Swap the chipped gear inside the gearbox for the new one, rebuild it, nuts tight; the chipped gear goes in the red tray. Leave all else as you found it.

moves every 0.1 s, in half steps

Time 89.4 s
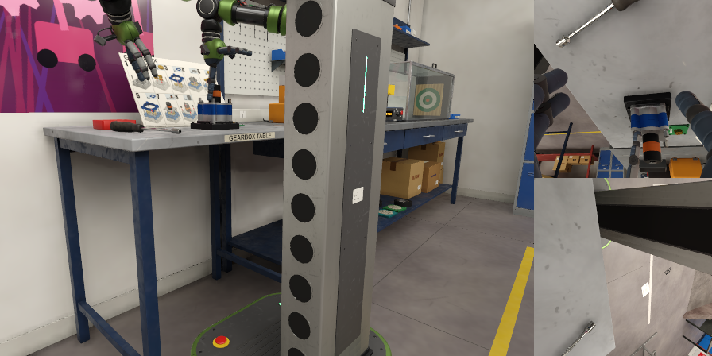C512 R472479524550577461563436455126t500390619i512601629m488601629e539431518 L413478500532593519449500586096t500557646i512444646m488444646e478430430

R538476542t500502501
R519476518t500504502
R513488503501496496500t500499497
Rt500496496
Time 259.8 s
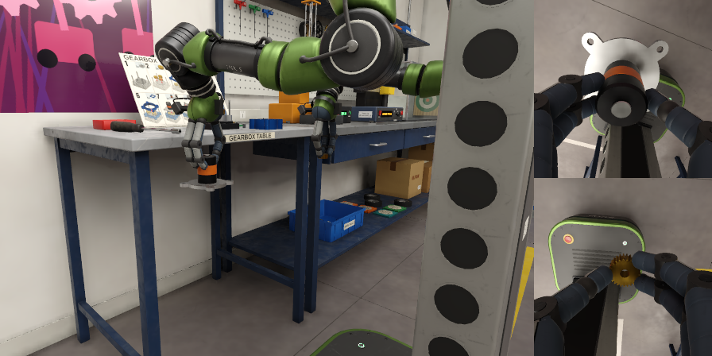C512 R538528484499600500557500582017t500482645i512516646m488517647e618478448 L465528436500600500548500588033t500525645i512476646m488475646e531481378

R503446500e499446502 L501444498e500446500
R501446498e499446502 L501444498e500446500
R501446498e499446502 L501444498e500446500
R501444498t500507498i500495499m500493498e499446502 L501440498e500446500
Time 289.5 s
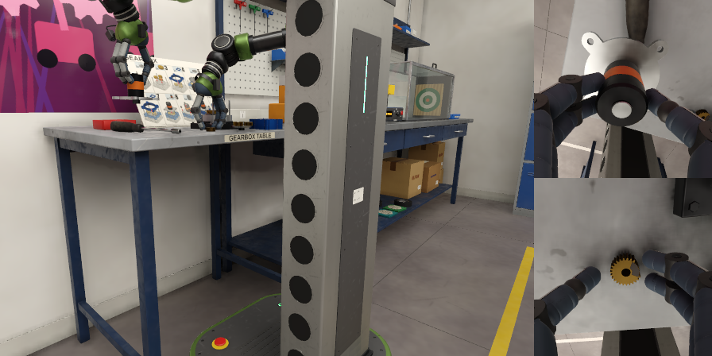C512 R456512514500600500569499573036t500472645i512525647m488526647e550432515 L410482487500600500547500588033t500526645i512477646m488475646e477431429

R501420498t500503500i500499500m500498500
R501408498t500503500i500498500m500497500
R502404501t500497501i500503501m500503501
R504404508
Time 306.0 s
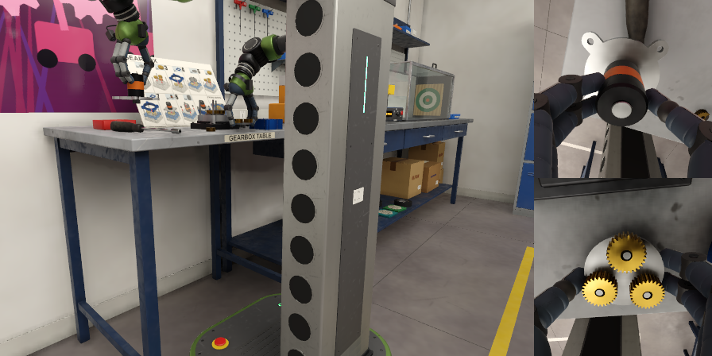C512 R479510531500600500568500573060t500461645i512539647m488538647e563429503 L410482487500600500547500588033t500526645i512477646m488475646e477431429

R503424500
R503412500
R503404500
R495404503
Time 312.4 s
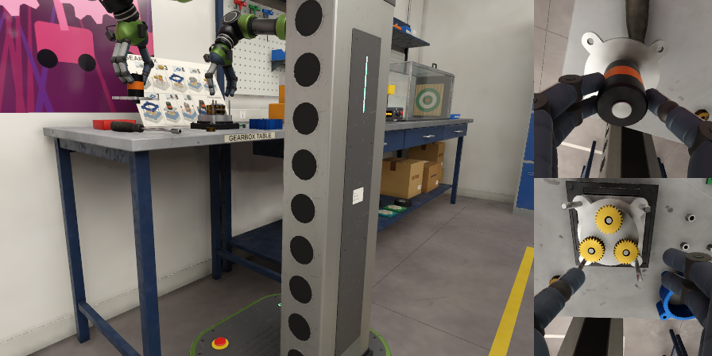C512 R463486551498600502559500580068t500457645i512543647m488542647e543432514 L410482487500600500547500588033t500526645i512477646m488475646e477431429

R630492513498512499500
R637498513498512499500
R638502512500512497500
R634508511500512497500
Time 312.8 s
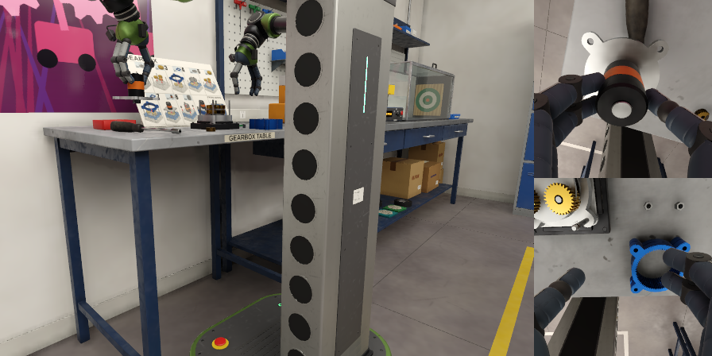C512 R485485553498600501565501576068t500457645i512543647m488542647e553431503 L411482487500600500547500588033t500526645i512477646m488475646e477431429

R617532510500510497500
R595556509500508497500
R562572505500506497500
R533574503
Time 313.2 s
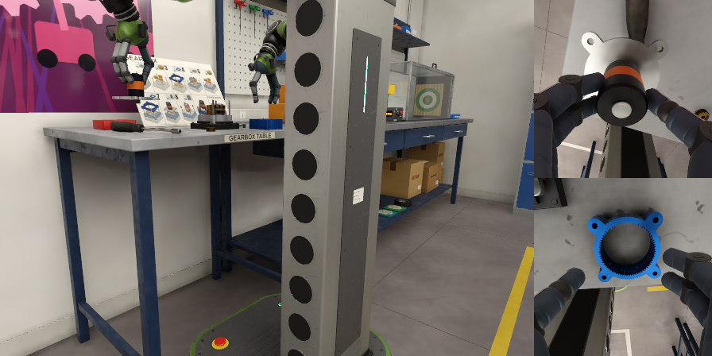C512 R499494555499600500568501573068t500457645i512543647m488542647e554429493 L410482487500600500547500588033t500526645i512477646m488475646e477431429

R513552500
hold
R501510498
R501502498
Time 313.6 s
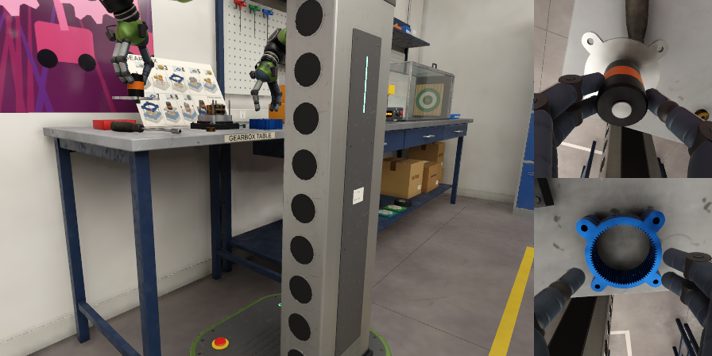C512 R500499555500600500568500573068t500457645i512543647m488542647e553429493 L410482487500600500547500588033t500526645i512477646m488475646e477431429

hold
hold
Rt500491500i500508500m500508500
Rt500488500i500511500m500512500
hold
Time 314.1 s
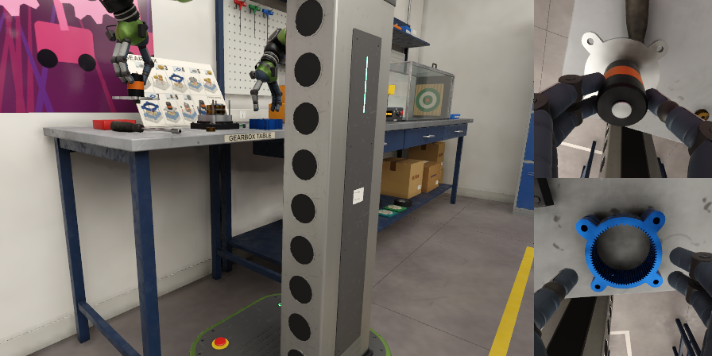C512 R500499555500600500568500573085t500448646i512550647m488550647e553429493 L410482487500600500547500588033t500526645i512477646m488475646e477431429

hold
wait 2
R501508498i500501500
R501522498500498500500
R501538498
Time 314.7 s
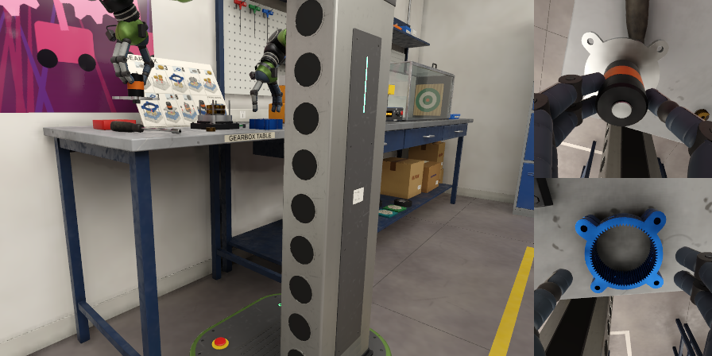C512 R500500555500600500568500573091t500445645i512554647m488554647e553429494 L410482487500600500547500588033t500526645i512477646m488475646e477431429

R501546498
R503548500
R503544500
R503540500
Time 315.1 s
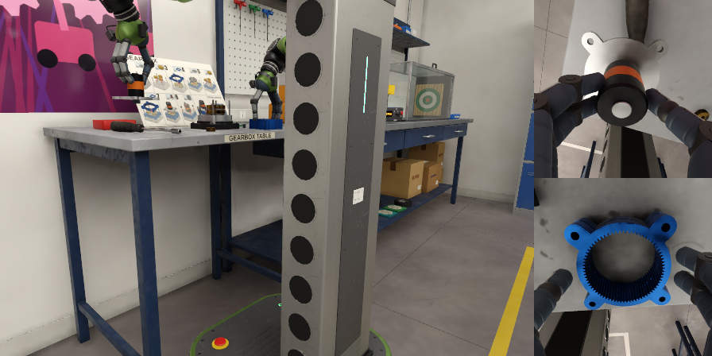C512 R500508555500600500568500573092t500445645i512554647m488554647e552429495 L410482487500600500547500588033t500526645i512477646m488475646e477431429

R501532498
R501524498
hold
hold
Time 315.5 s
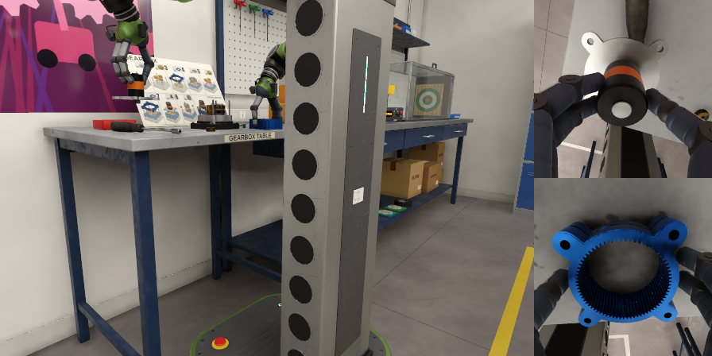C512 R500512555500600500568500573092t500445645i512554647m488554647e552430496 L410482487500600500547500588033t500526645i512477646m488475646e477431429

hold
hold
Rt500505500i500496500m500495500
hold
Rt500505500i500496500m500495500 Lt500472489i500521493m500525490
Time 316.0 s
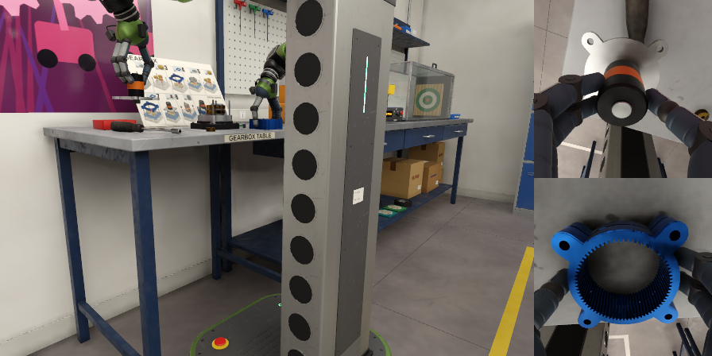C512 R500512555500600500568500573084t500449645i512551647m488550647e552430496 L410482487500600500547500588033t500526645i512477646m488475646e477431429

Rt500505500i500495500m500495500
Rt500501500m500495500
Ri500495500m500500501
Rt500509500i500495500m500494500
Rt500519499i500489500m500487500
Rt500526497i500483499m500481498
Ri500482499
R501494498t500524497i500480498m500480498
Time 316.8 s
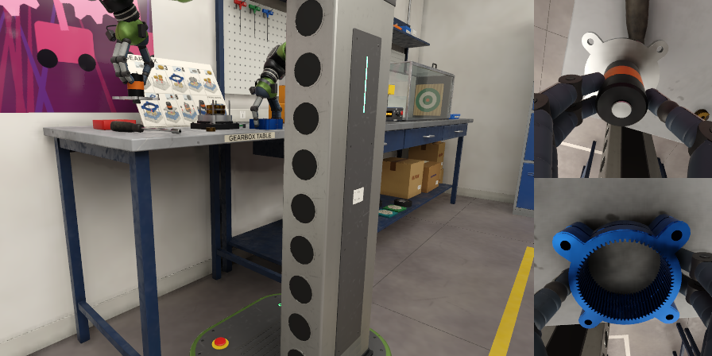C512 R500513555500600500568500573078t500452645i512548647m488548647e552430496 L410482487500600500547500588033t500526645i512476646m488475646e477431429

R501484498
R501472498
R501458498
R502444497
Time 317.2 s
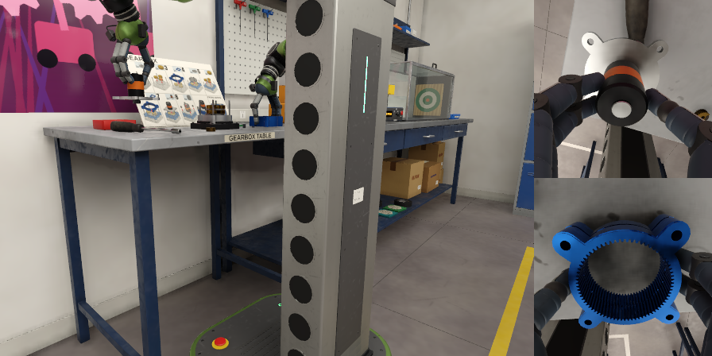C512 R500509555500600500568500574078t500452645i512548647m488548647e552430495 L410482487500600500547500588033t500526645i512476646m488475646e477431429

R502430497
R503418500
R503408500
R500404500
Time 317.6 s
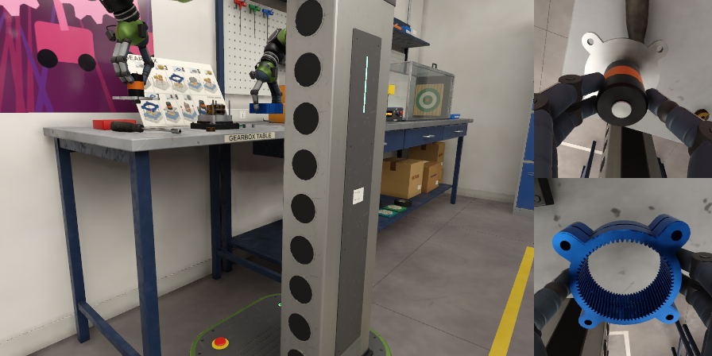C512 R500497555500600500568500573078t500452645i512548647m488548647e554429493 L410482487500600500547500588033t500526645i512476646m488475646e477431429

R498402499
R481416495
R450438489
R418462484
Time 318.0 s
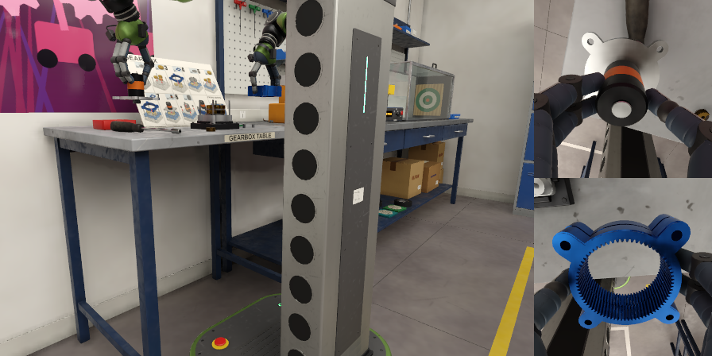C512 R497483554500600500568500573078t500452645i512548647m488548647e555429494 L411482487500600500547500588033t500526645i512476646m488475646e477431429

R400482482
R390492482
R388496481
R391498480
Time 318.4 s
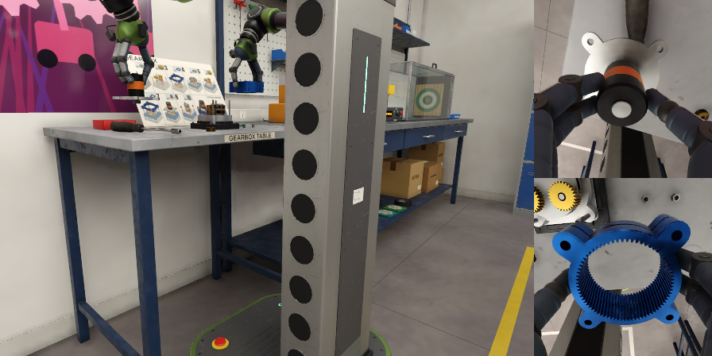C512 R480481552501600500568499574078t500452645i512548647m488548647e553431504 L410482487500600500547500588033t500526645i512476646m488475646e477431429

R398498481
R411498484
R424496486
R439498487
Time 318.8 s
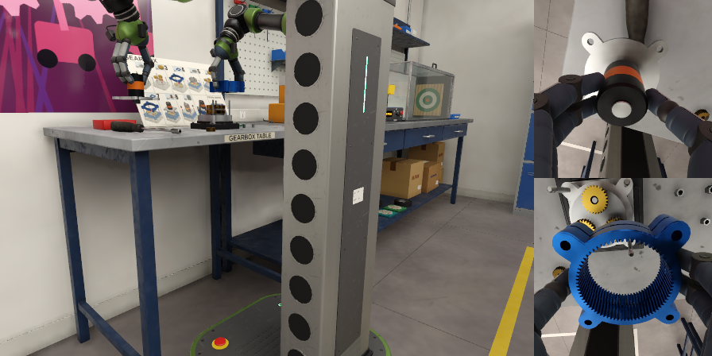C512 R464481549500600500568499574078t500452645i512548647m488548647e546432512 L410482487500600500547500588033t500526645i512476646m488475646e477431429

R453498491
R469498494
hold
hold
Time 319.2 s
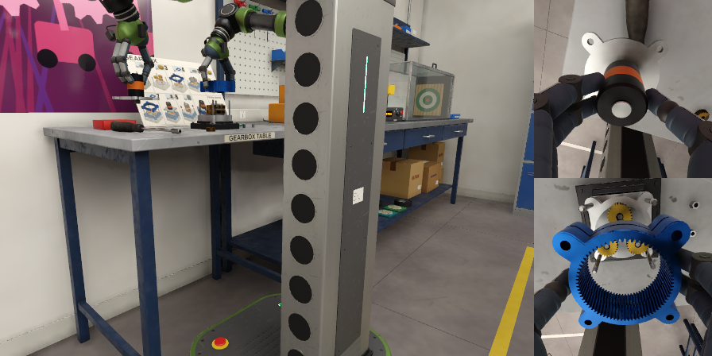C512 R458481548500600500568500573078t500452645i512548647m488548647e543432515 L410482487500600500547500588033t500526645i512476646m488475646e477431429

hold
hold
R501498498
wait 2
R493506505500502500500
R489516511
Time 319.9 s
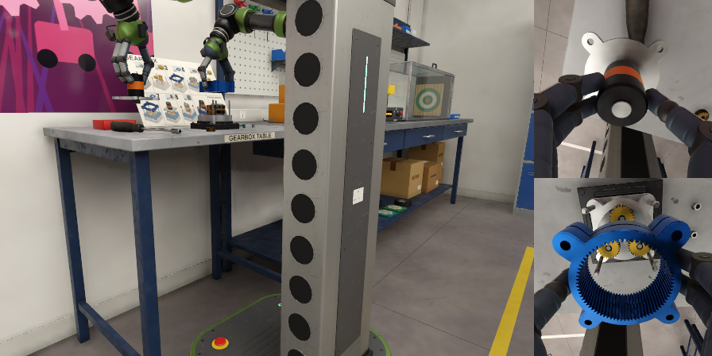C512 R457482548500600500568500573078t500452645i512548647m488548647e542432515 L410482487500600500547500588033t500526645i512476646m488475646e477431429

R486524514
R489526511
R492520507
R499510502
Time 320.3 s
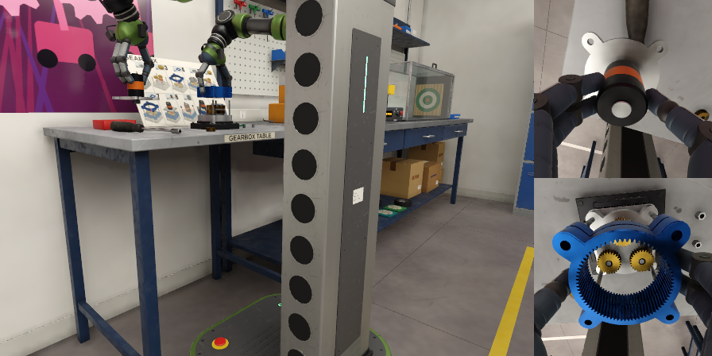C512 R455486550500600500569500573078t500452645i512548647m488548647e540432516 L410482487500600500547500588033t500526645i512476646m488475646e477431429

hold
hold
hold
hold
R501504498
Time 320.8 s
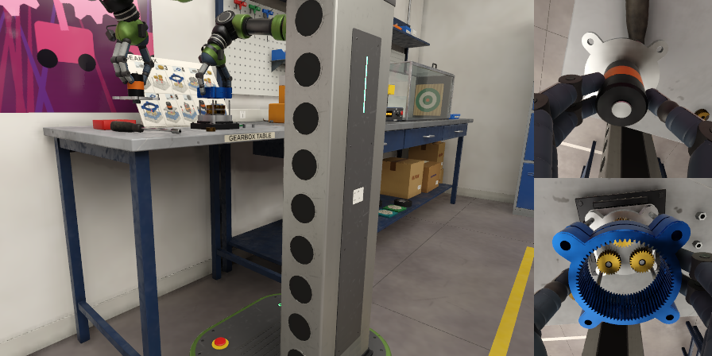C512 R455486550500600500569500573078t500452645i512548647m488548647e540432516 L411482487500600500547500588033t500526645i512476646m488475646e477431429

R500508500
R501512498
R503512500
R503512500
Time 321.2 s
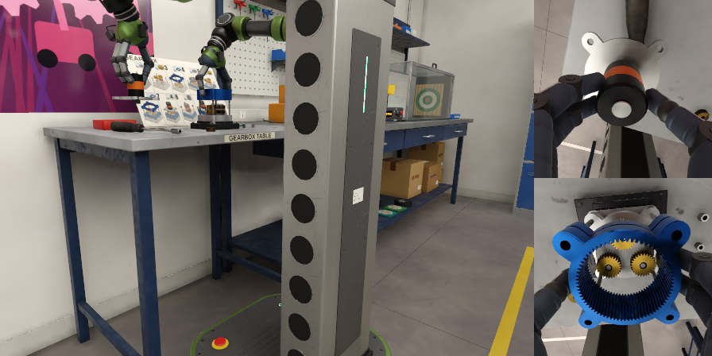C512 R455488550500600500568500573078t500452645i512548647m488548647e540432516 L410482487500600500547500588033t500526645i512476646m488475646e477431429

R503514500
R501514498
R501512498
R501512498
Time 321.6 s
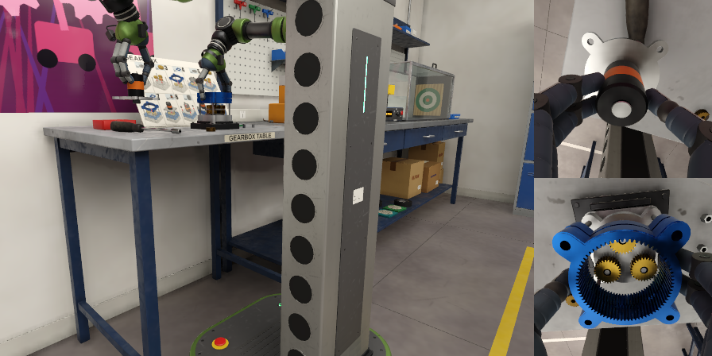C512 R455491550500600500568500573078t500452645i512548646m488548647e540432517 L410482487500600500547500588033t500526645i512476646m488475646e477431429

R503512500
R504514498
R504514498
R502512497
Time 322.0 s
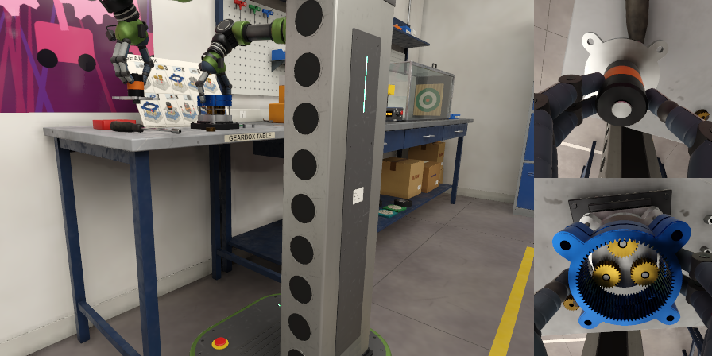C512 R455493550500600500568500573078t500452645i512548646m488548646e540432517 L410482487500600500547500588033t500526645i512476646m488475646e477431429

R501514498
R501514498
R501514498
R503512500500502503500
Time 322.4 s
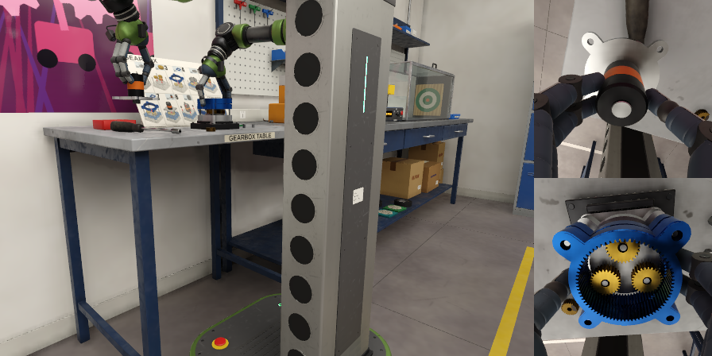C512 R455496550500600500568500573078t500452645i512548646m488548646e540432517 L410482487500600500547500588033t500526645i512476646m488475646e477431429

R503512500
R504512498
R501512498500500500500
R501512498
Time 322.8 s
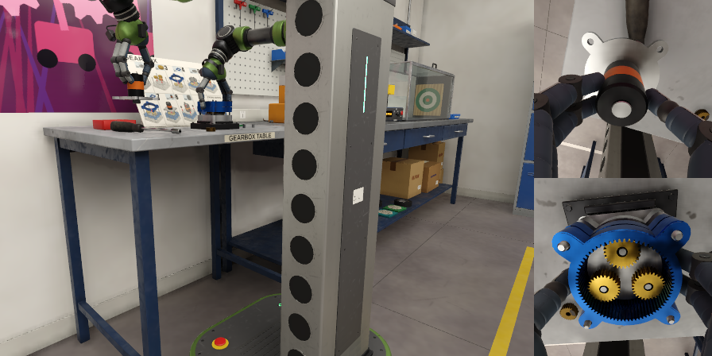C512 R455498550499600500569501572078t500452645i512548646m488548646e540432517 L410482487500600500547500588033t500526645i512476646m488475646e477431429

R501514498
R501512498
hold
hold
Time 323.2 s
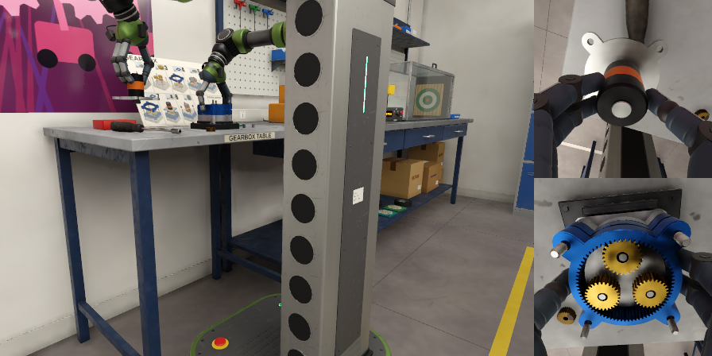C512 R455501550499600500569500573078t500452645i512548646m488548646e539432517 L410482487500600500547500588033t500526645i512476646m488475646e477431429

hold
R503500500t500521498i500483499m500483499
Rt500509500i500493500m500493500
Rt500499500i500501500m500501500
Rt500498500i500502500m500502500
Rt500497500i500503500m500503500
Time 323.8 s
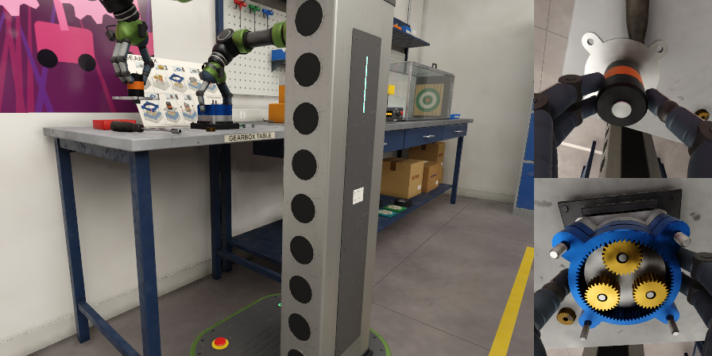C512 R455501550499600500569500573082t500450645i512550646m488550646e539432517 L410482487500600500547500588033t500526645i512476646m488475646e477431429

Rt500497500i500504500m500504500
Rt500489500i500510500m500510500
Rt500491500i500508500m500508500
R502498497i500505500m500505500
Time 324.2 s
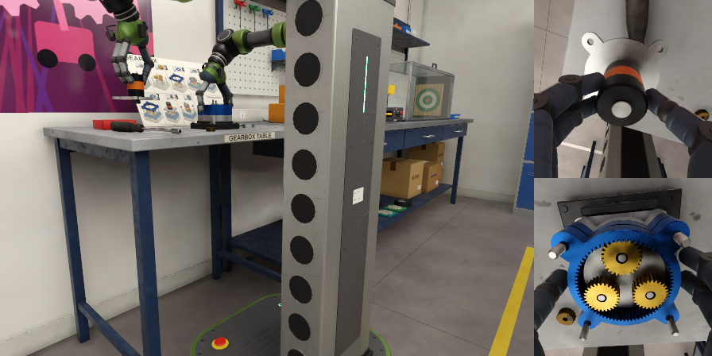C512 R455501550499600500569500573099t500442645i512558647m488558647e539432517 L410482487500600500547500588033t500526645i512476646m488475646e477431429

Rt500498500
hold
R501492498
R503482500
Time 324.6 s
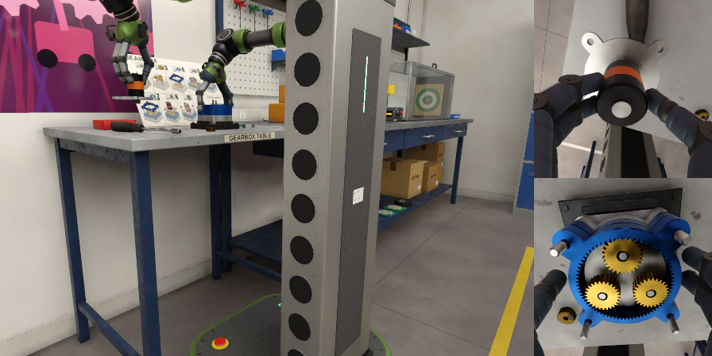C512 R455500550499600500569500573102t500440645i512559647m488559647e539432517 L410482487500600500547500588033t500526645i512476646m488475646e477431429

R503468500
R503456500
R501444498
R503434500 L503496500
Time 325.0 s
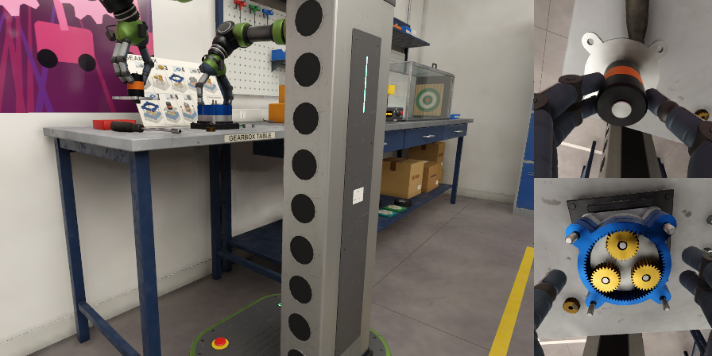C512 R455493550499600500569500573102t500440645i512559647m488559647e540432516 L410482487500600500547500588033t500526645i512476646m488475646e477431429

R513436510 L513492513500502500500
R529442525 L524488531500506500500
R547460544 L541480555500510500500
R563478559 L553476575500512500500
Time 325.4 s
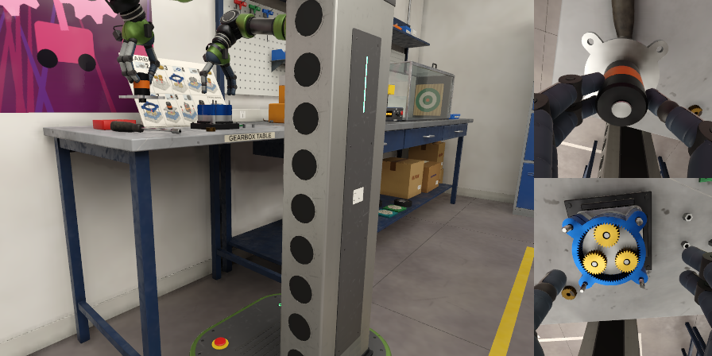C512 R459485555499600500569501573102t500440645i512559647m488559647e541432516 L414480493500600500550501587033t500526645i512476646m488475646e477431428

R572492570 L563472588500514500500
R578498576 L570470596500514500500
R578500576 L573470598501516498500
R578500576 L572470600503516500500
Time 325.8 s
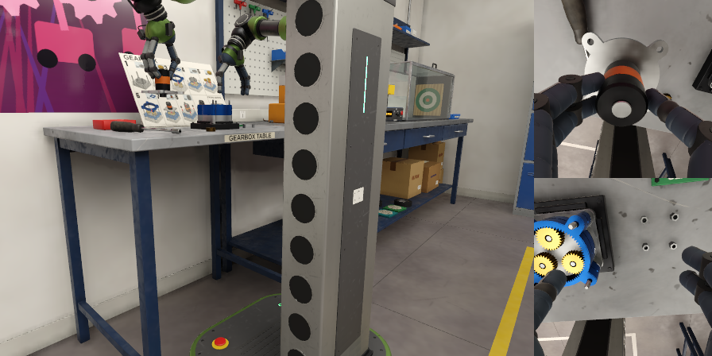C512 R471484567499600500569501573102t500440645i512559647m488559647e542432515 L425476508499600499557501582033t500526645i512476646m488475646e472432428

R576506572 L571470597503516500500
R571512568 L568470594501516498500
R558522556 L561474584501514498500
R542532538 L551478571501512498500i500522492
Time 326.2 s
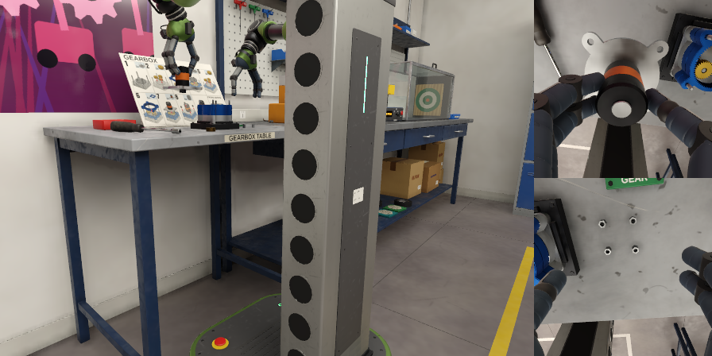C512 R482487578499600500569501573102t500440645i512559647m488559647e540432517 L435472523499600499564501577033t500526645i512476646m488475646e465432434

R524528521 L535484546
L520488523
R504504501501500498500
hold
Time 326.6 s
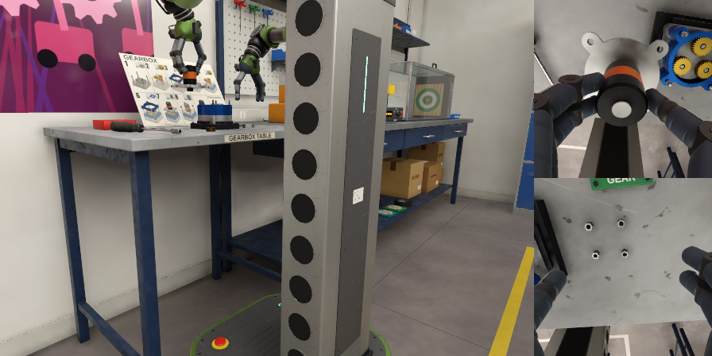C512 R484490580499600500569501573102t500440645i512559647m488559647e540432518 L439471528500600500566500575033t500526645i512476646m488475646e464432438

hold
hold
hold
L513498513
L527500531
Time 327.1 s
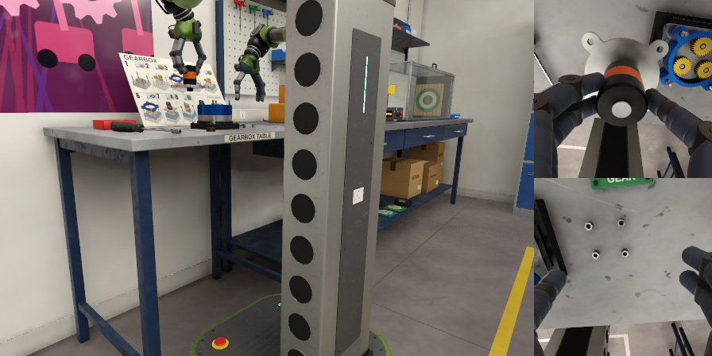C512 R484490580500600500569500573102t500440645i512559647m488559647e540432518 L439471528500600500566500576033t500526645i512476646m488475646e463432438

L545504553498502499500
L558504569
L566506578500502497500
L569506580
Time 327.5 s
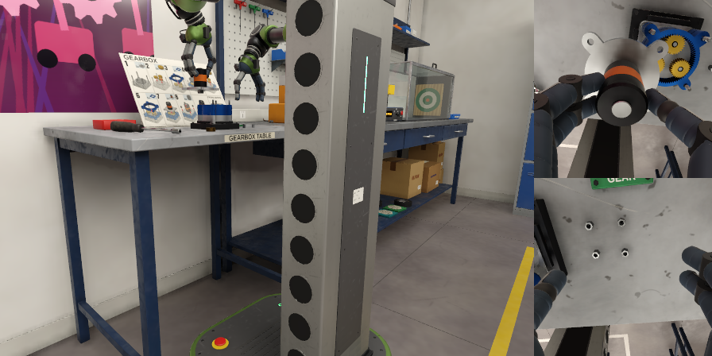C512 R484490580500600500569500573102t500440645i512559647m488559647e540432518 L447472538500600499566501575033t500526645i512476646m488475646e462432445

L561504571501502498500
L550502557
L531500535
L516498515501500498500
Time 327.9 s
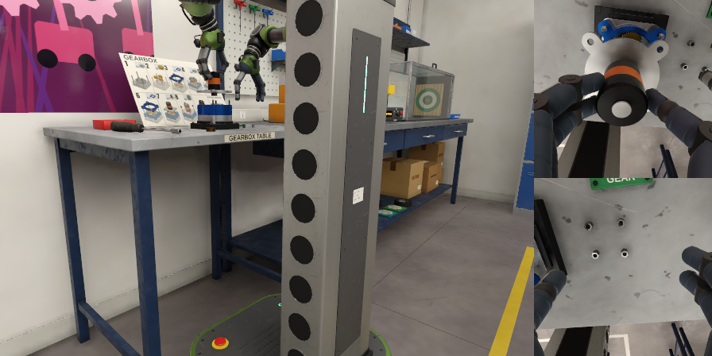C512 R484490580500600500569500573102t500440645i512559647m488559647e540432518 L456474549501600499567500574033t500526645i512476646m488475646e461431452

hold
hold
hold
hold
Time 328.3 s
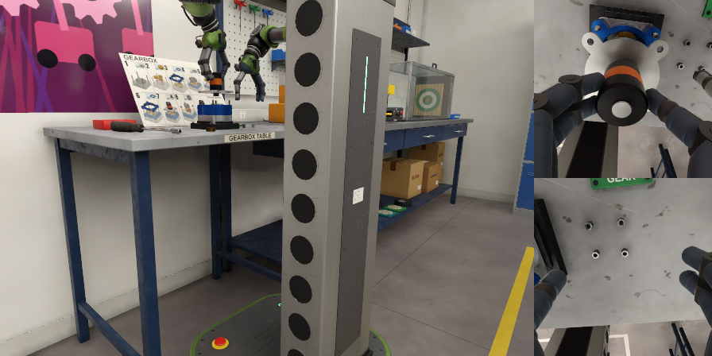C512 R484490580500600500569500573102t500440645i512559647m488559647e540432518 L456474549502600499567500574033t500526645i512476646m488475646e461431453

hold
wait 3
L498494496
hold
hold
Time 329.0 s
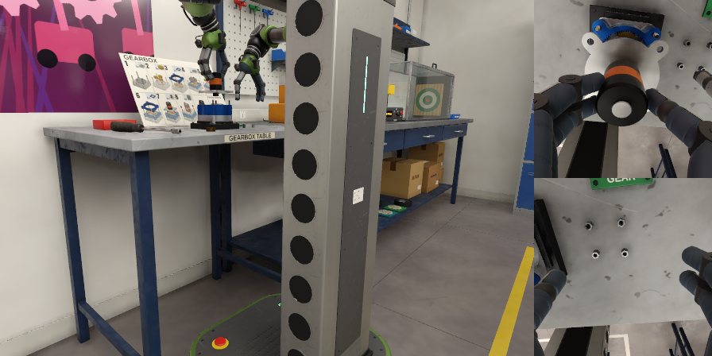C512 R484490580500600500569500573102t500440645i512559647m488559647e540432518 L456474549502600499567500574033t500526645i512476646m488475646e461431453

hold
hold
L498504503
L495512506
L494520508502502501500
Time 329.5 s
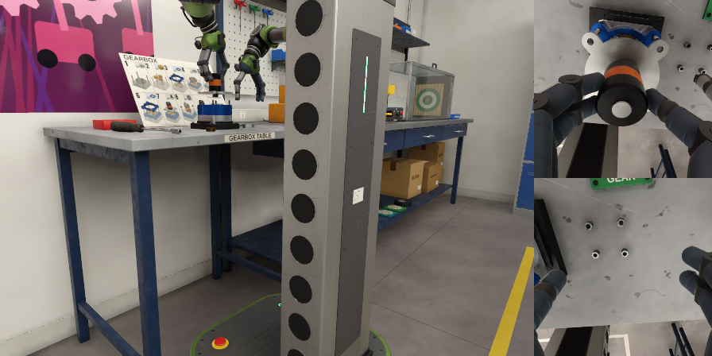C512 R484490580500600500569500573102t500440645i512559647m488559647e540432518 L456475550502600499567500574033t500526645i512476646m488475646e461431453

L493520505
hold
L497504500
L501498498
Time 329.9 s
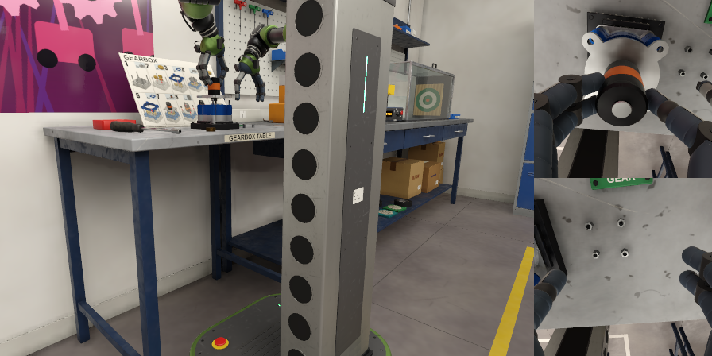C512 R484490580500600500569500573102t500440645i512559647m488559647e540432518 L455478551501600500567500574033t500526645i512476646m488475646e460431454

hold
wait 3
L500500497
L500506497
L500510497
